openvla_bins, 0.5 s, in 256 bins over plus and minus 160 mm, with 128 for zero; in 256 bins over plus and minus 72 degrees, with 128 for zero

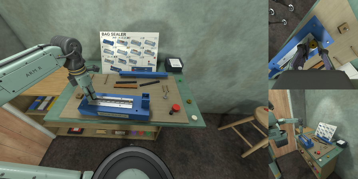R -225 28 528, 1 69 73, -67 -54 52, 25. Base. Camera 520, 0 -69 -73

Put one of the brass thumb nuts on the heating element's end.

128 129 130 128 148 149 40 128 128 128
